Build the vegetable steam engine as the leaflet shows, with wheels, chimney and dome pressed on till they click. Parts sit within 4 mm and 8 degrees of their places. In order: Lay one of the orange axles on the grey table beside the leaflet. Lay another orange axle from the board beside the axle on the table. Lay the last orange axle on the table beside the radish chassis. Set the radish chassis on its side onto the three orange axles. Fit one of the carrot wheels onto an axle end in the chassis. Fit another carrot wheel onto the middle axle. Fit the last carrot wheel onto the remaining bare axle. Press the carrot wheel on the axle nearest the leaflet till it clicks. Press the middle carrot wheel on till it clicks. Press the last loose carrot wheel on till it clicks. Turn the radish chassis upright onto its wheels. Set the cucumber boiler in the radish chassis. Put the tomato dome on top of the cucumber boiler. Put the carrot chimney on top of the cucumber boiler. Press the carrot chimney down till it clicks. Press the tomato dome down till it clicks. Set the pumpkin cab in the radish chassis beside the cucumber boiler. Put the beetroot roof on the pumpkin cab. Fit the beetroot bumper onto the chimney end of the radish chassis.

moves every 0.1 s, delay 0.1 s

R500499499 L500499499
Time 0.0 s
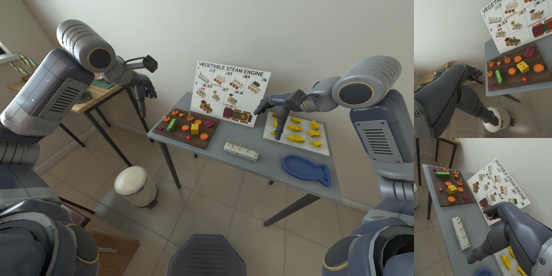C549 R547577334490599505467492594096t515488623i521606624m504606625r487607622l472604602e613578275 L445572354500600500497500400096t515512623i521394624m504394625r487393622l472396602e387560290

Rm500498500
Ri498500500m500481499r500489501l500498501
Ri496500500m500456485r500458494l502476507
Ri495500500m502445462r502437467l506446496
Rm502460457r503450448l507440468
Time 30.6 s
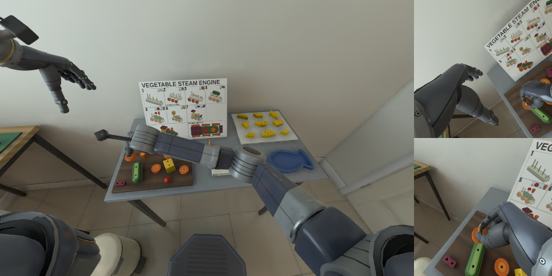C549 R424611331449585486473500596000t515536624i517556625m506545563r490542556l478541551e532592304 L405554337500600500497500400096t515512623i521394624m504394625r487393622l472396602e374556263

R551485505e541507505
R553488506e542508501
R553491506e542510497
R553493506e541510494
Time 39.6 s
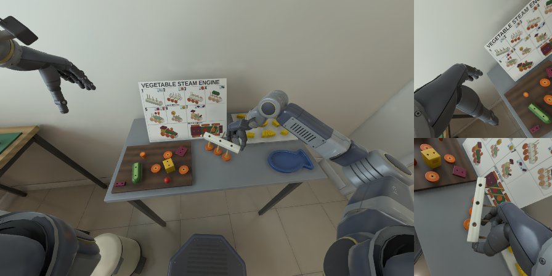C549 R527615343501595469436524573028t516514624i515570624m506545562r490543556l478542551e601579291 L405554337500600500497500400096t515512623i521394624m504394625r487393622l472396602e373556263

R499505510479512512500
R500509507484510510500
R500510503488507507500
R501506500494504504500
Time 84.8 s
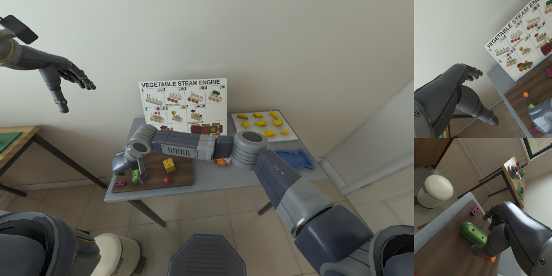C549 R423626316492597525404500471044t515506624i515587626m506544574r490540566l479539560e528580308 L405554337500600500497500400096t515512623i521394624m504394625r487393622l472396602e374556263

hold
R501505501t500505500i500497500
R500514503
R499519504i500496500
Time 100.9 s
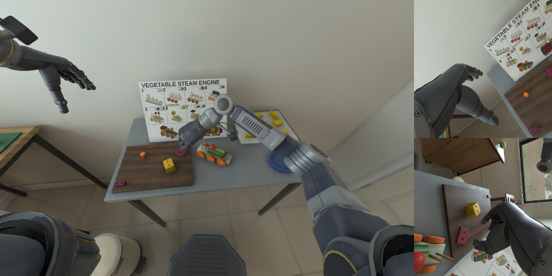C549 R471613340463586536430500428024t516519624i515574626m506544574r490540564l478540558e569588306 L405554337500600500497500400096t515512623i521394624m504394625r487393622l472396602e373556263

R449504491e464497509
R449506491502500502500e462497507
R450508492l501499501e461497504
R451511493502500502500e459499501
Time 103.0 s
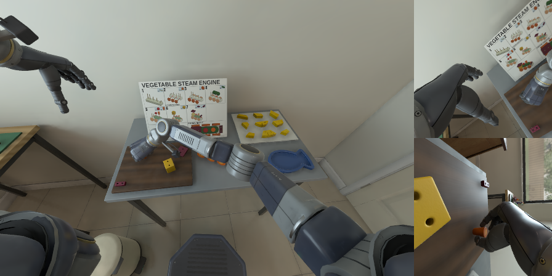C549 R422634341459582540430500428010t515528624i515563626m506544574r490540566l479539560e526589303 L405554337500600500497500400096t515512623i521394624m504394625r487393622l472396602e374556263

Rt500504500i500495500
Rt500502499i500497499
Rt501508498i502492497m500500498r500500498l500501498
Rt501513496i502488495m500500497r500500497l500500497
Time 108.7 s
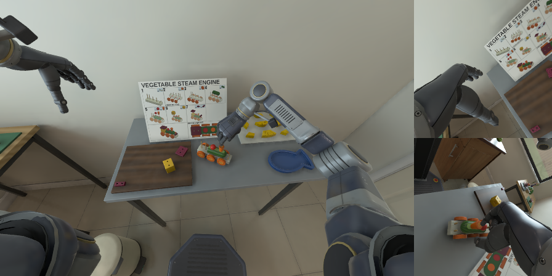C549 R518614345490598514419500441016t515525624i516569626m507544572r490541565l479539559e589582299 L405554337500600500497500400096t515512623i521394624m504394625r487393622l472396602e373556263

Rm500500502
hold
hold
R501500499
R501502499
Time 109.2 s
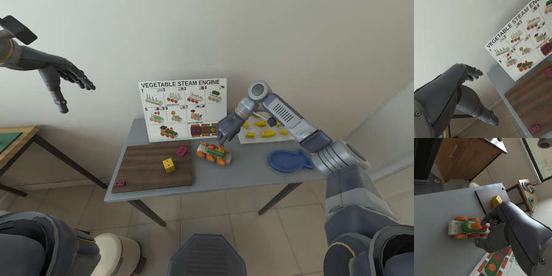C549 R518614345490598515419500441016t515525624i516569626m507544574r490540566l479539559e589582299 L405554337500600500497500400096t515512623i521394624m504394625r487393622l472396602e373556263

R501506499
R501509500499500500500
R501511500
R501512500
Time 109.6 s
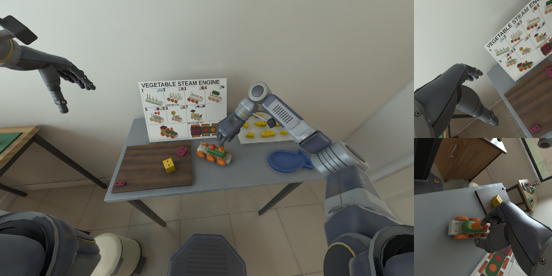C549 R518616345489598514419499441016t515525624i515567625m507544574r490540566l479539559e588583300 L405554337500600500497500400096t515512623i521394624m504394625r487393622l472396602e373556264

R502511501i499502501
Ri499504501
hold
Ri500504502
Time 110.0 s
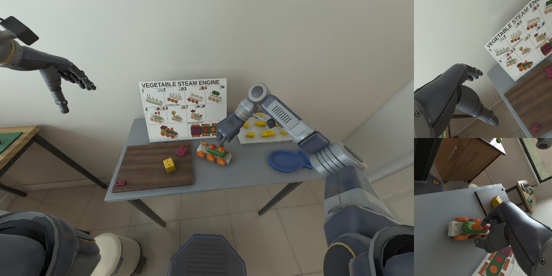C549 R518616346488598513419498441015t515525624i515567624m507544574r490540566l479539559e588583300 L405554337500600500497500400096t515512623i521394624m504394625r487393622l472396602e373556264

Ri500504502
hold
Ri500505502
hold
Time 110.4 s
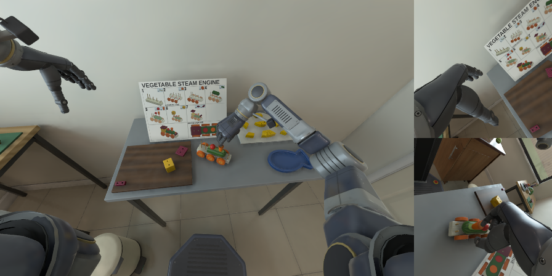C549 R518616346488598513419498441016t515525625i515567625m507544574r490540566l479539559e588583300 L405554337500600500497500400096t515512623i521394624m504394625r487393622l472396602e373556264

R502507500t500506500i500497501
R502501500i501495500
R500497500501500498500t500506500i501493500
R496493500t500505500i501492500
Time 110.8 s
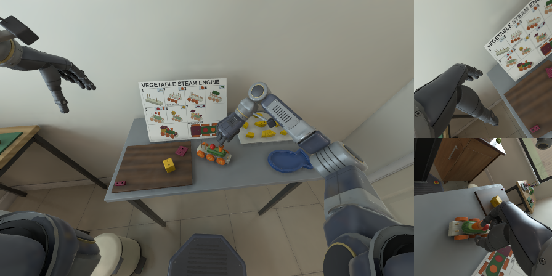C549 R518615345489599513419499441010t515530625i515565626m507544574r490540566l479539559e588583300 L405554337500600500497500400096t515512623i521394624m504394625r487393622l472396602e373556264

R491492499t500505500i501493500e496492505
R487495499t500505500
R486499499t500501499i500497499
R486501500t501507498i501492497m500500499r500500499l500500499
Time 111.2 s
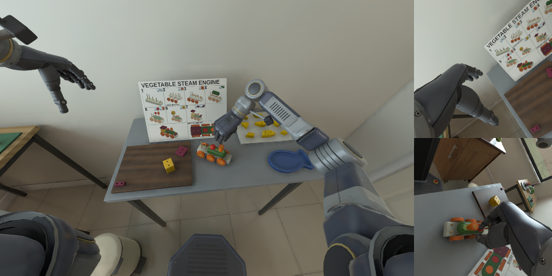C549 R513613345490599514419500441000t515535625i516557626m507544574r490540566l479539559e585581302 L405554337500600500497500400096t515512623i521394624m504394625r487393622l472396602e373556263

R486503501t500502500i500499500m499500500r500501500l500500501
R487504500t500505499i501495499m500500499l500501500
R488505499t501512496i502488496m500500497r500500498l500501498
R490507499t500499501i500503501m500500501r500499500l501500500
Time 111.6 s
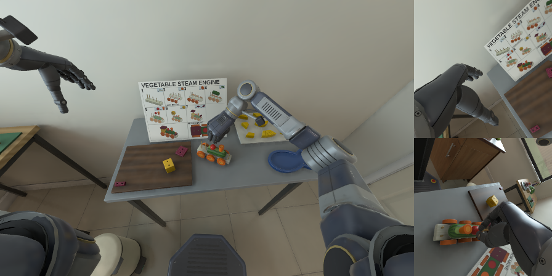C549 R507615346490599514419500441000t515540623i517552625m506544573r490541566l479539559e581581304 L405554337500600500497500400096t515512623i521394624m504394625r487393622l472396602e373556263

R493507499i499505501l500499501
Rl500500501
hold
hold
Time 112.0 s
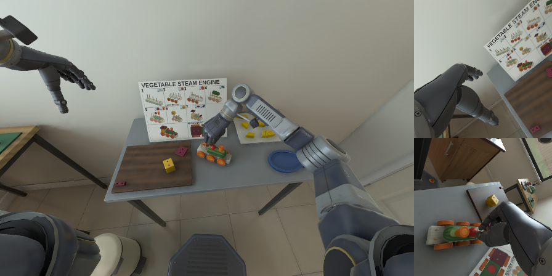C549 R504617346490599514419500441000t515538625i516556625m506544575r490540566l478539559e580582304 L405554337500600500497500400096t515512623i521394624m504394625r487393622l472396602e373556263

R501505499
R501510500
R501512500e500503499
R501511499
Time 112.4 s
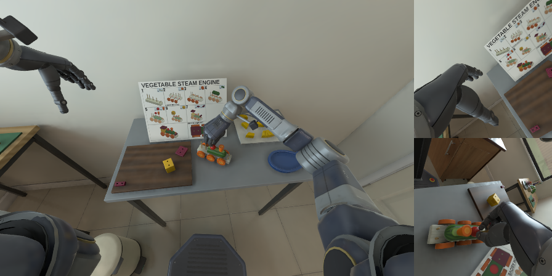C549 R504620346489598514419500441000t515538625i516556625m506544575r490540566l479539559e580583304 L405554337500600500497500400096t515512623i521394624m504394625r487393622l472396602e373556263

R502509499
hold
Rt501500500
hold
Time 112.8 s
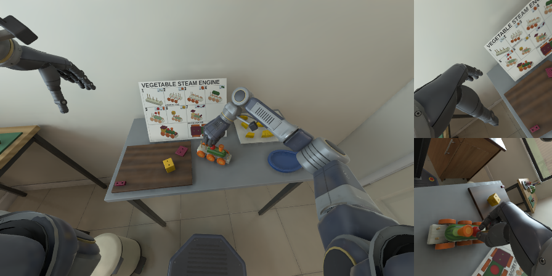C549 R504620347489598514419500441000t514537625i516556625m506544575r490540566l479539559e580584304 L405554337500600500497500400096t515512623i521394624m504394625r487393622l472396602e373556264

R502506499t501495500i499505501
R502497499t501485499i499515500
R499486497501500500500t501474498i499527499
R485478488505502503500t501475499i500526499
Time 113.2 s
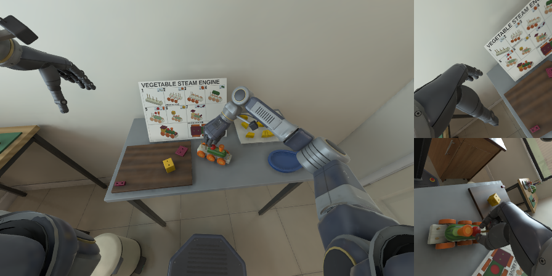C549 R504618346489598514419500441018t515524624i515570625m506544575r490540566l479539559e580583304 L405554337500600500497500400096t515512623i521394624m504394625r487393622l472396602e373556263

R471478478508504505500t500487500i500513500e505500497
R462486472508504506500t500497501i500501501e499503499
R458494471507504505500t499502501e493506501
R456501471506504505500i500498500e487507503
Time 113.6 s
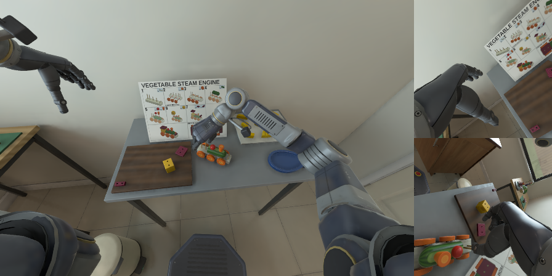C549 R488612336484595526416501446036t515511624i515582626m506544575r490540566l479539559e580584304 L405554337500600500497500400096t515512623i521394624m504394625r487393622l472396602e373556263

R456505473506503504500
R456508474507503504500
R457510475507503505500
R462513480507503505500
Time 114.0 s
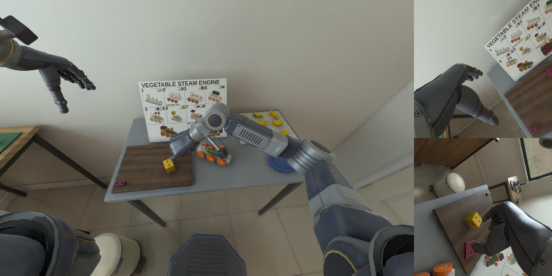C549 R468615325480591536413500451035t515512624i515581625m506544575r490540566l479539559e572587305 L405554337500600500497500400096t515512623i521394624m504394625r487393622l472396602e373556263

R470515486507503504500e484508501
R480515494505503503500e490507500
R490513500504502502500e495507498
R497508501e498505498
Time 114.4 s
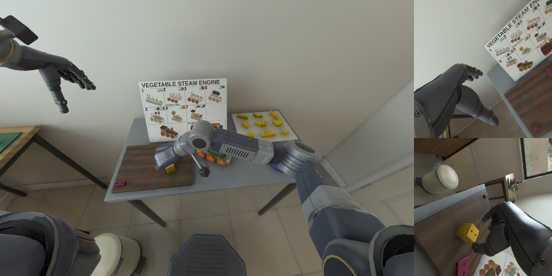C549 R458622323478587544411501454035t515512624i515581625m506544575r490540566l479539559e566590306 L405554337500600500497500400096t515512623i521394624m504394625r487393622l472396602e374556263

Re500502499
R501500499500500501500
R501499499
R501500500t500503500i500496500
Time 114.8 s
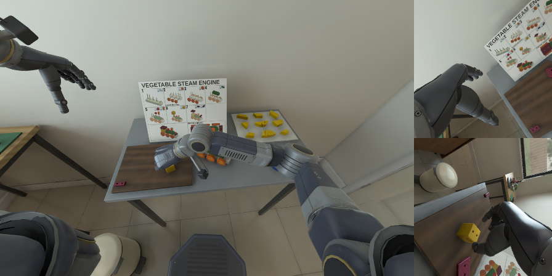C549 R458622323477587545411500454035t515512624i515581625m506544575r490540566l479539559e566591305 L405554337500600500497500400096t515512623i521394624m504394625r487393622l472396602e373556263

R499508503t500504500i500495500
R496516507t500504500i500495500
R496517507t500504500i500495500
R497514506t500504500i500495500
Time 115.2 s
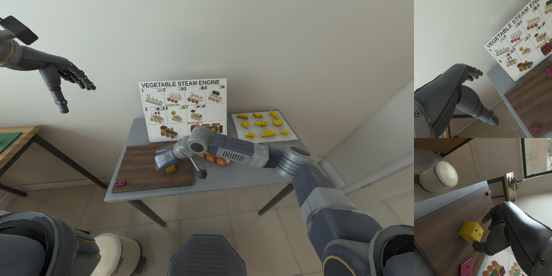C549 R456628326477587544411500454028t515517624i515576625m506544575r490540566l479539559e565594304 L405554337500600500497500400096t515512623i521394624m504394625r487393622l472396602e373556263

R499508503t500504500i500495500
Rt500504500i500495500
Rt500504500i500495500
Rt500501500i500499500
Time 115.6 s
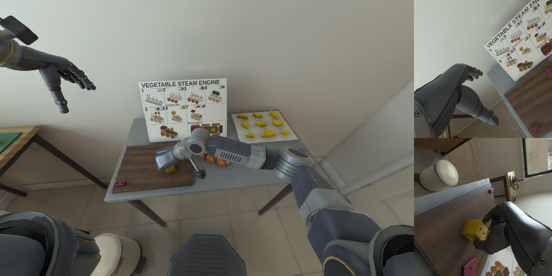C549 R456630327477587545411500454022t515520625i515571626m506544575r490540566l479539559e564595304 L405554337500600500497500400096t515512623i521394624m504394625r487393622l472396602e373556263

Rt501507498i501493498m500500499r500501499
Rt501515496i501485496m500500497r500500497l500500497
R501498499500499500500t501520495i502480494l501500497
R503490500500497500500m500500497r500500497
R507480503500494500500t501520496m500500497r500500497l501501498
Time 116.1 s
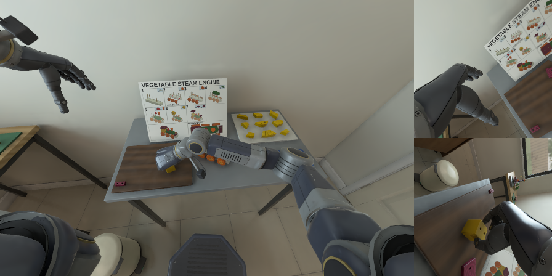C549 R456629327476587544412500453019t515522624i515569625m506544571r490540563l479539556e564594304 L405554337500600500497500400096t515512623i521394624m504394625r487393622l472396602e373556263

R517474509500489500500m500500497r500500497l500500498
R527471515500485500500m500500497r500500497l500500498
R533471519500485500500m500500497r500500497l500500498e515485503
R536473521499485500500e513485503
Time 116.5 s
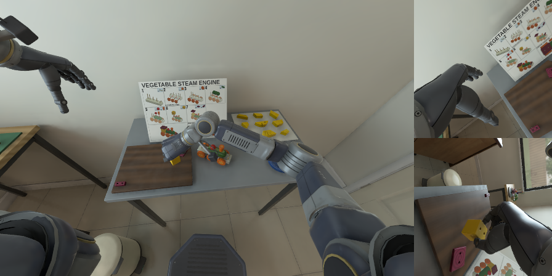C549 R467615334467586538425500434019t515522624i515569625m506544567r490540559l479540553e570588305 L405554337500600500497500400096t515512623i521394624m504394625r487393622l472396602e373556263

R538476522499486500500t501520495m500500497r500501498l500501498e511487502
R538478523500486500500e508487502
R539481524500486500500m500500497e504486504
R539485523500485499500m500501498r499501499l500501499e501485505
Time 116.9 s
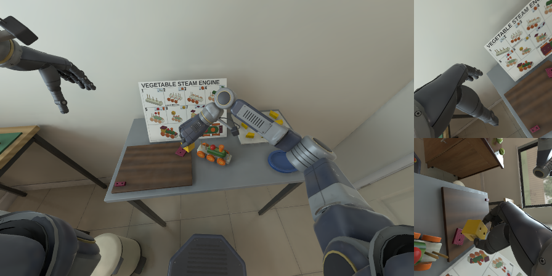C549 R482607343460586531438499421019t515522624i515569625m506544564r491541557l479541552e574583306 L405554337500600500497500400096t515512623i521394624m504394625r487393622l472396602e373556263

R535493521500484499500e496485506
R529500517500484499500
R518507510500488499500r500502499
R508510504500493500500
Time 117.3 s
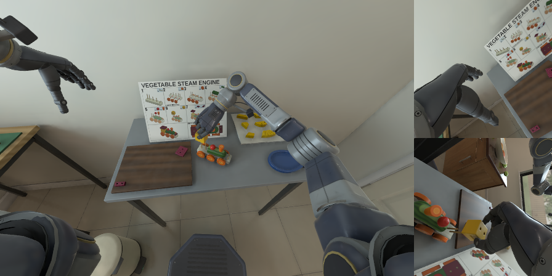C549 R493607350455587521457499410020t515522624i515569625m506545563r490542556l478542551e571578308 L405554337500600500497500400096t515512623i521394624m504394625r487393622l472396602e373556263

R503507500
hold
hold
hold
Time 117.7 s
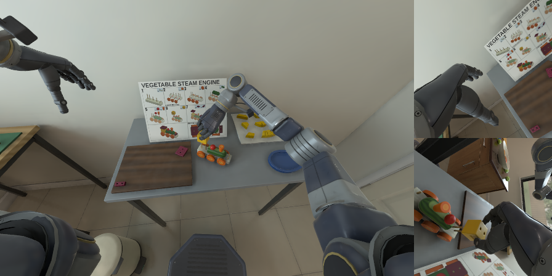C549 R494609351454587520459499409020t515522624i515569625m506545563r490543556l478542551e571579309 L405554337500600500497500400096t515512623i521394624m504394625r487393622l472396602e373556263

R501500499
R501502499500500499500
R501504499
R501505498
R501505498
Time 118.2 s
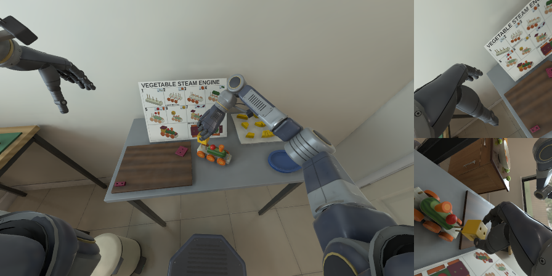C549 R494610351455587520459500409020t515522624i515569625m506545563r490543556l478542551e571579308 L405554337500600500497500400096t515512623i521394624m504394625r487393622l472396602e373556263

R502505499500500499500
R502505499
R501505499
R501505499
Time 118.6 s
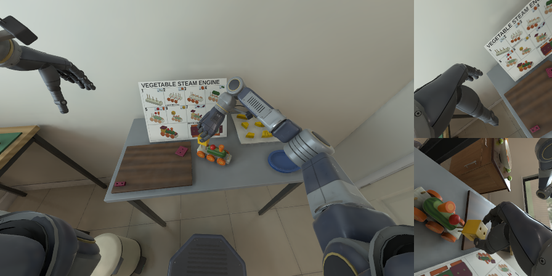C549 R494613351456588520459500409020t515522624i515569625m506545563r490543556l478542551e570580308 L405554337500600500497500400096t515512623i521394624m504394625r487393622l472396602e373556263

R501505499
R501505498
R501505498
R501504499
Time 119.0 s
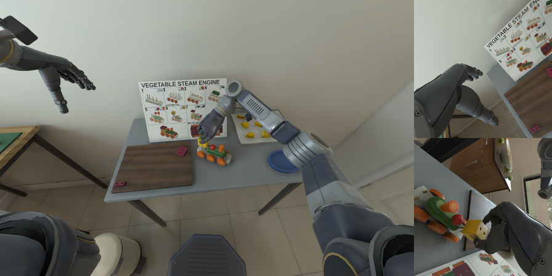C549 R494615350456588520459500409020t515522624i515569625m506545563r490543556l478542551e570581308 L405554337500600500497500400096t515512623i521394624m504394625r487393622l472396602e373556263

R501505499
R501505499
R501505499
R501505499
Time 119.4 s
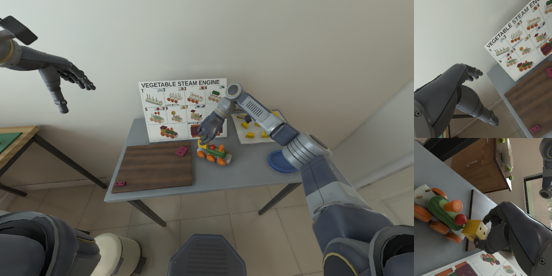C549 R494618351456588520459500409020t515522624i515569625m506545563r490543556l478542551e570583307 L405554337500600500497500400096t515512623i521394624m504394625r487393622l472396602e373556263

R501505498
R501504498
R501504499
R501505499e500498501
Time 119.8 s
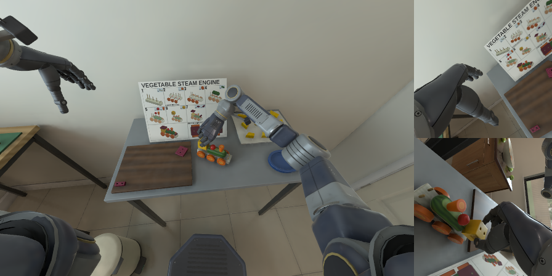C549 R494620351456588520459500409020t515522624i515569625m506545563r490543556l478542551e570584307 L405554337500600500497500400096t515512623i521394624m504394625r487393622l472396602e373556263

R501505499
R502504499501500500500
R501504499
R501505499
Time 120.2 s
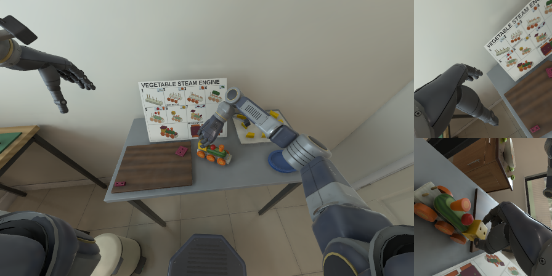C549 R494623351456587520459501409020t515522624i515570625m506545563r490543556l478542551e570584307 L405554337500600500497500400096t515512623i521394624m504394625r487393622l472396602e373556263

R501505498t500520495
R501505498
R501503499
hold
